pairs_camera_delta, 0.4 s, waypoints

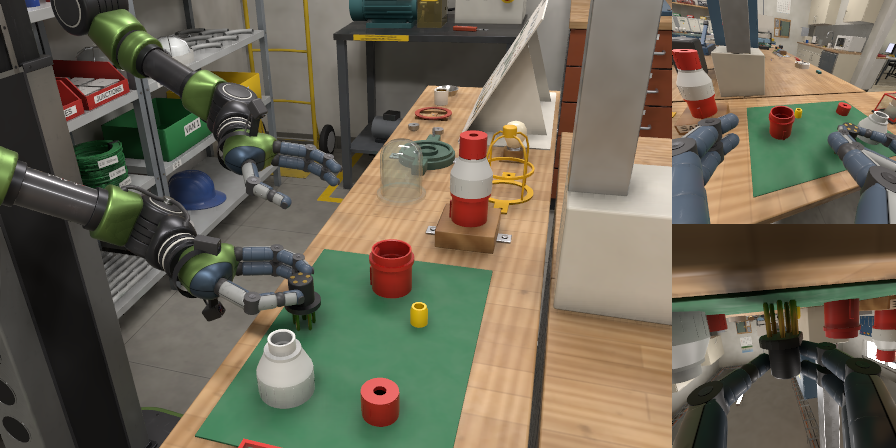R -50 79 785, 97 18 -14, 21 -47 86, 26, tips 0 -21 145, 12 23 146, -12 22 146. L -41 -55 901, 78 47 -42, -60 39 -69, 94, tips 0 56 146, 12 -55 147, -12 -55 147. Camera 492, -5 -88 -46

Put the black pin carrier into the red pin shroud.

R: position x=-1 y=-5 z=-3 rotation rx=-0.1 ry=-0.1 rz=+0.1 grip=+4 thumb thumb_x=+0 thumb_y=-3 thumb_z=+0 index index_x=+0 index_y=+3 index_z=+0 middle middle_x=+0 middle_y=+3 middle_z=+0 | L: position x=+0 y=+0 z=+0 grip=+1 thumb thumb_x=+0 thumb_y=+0 thumb_z=+0 index index_x=+0 index_y=-1 index_z=+0 middle middle_x=+0 middle_y=-1 middle_z=+0
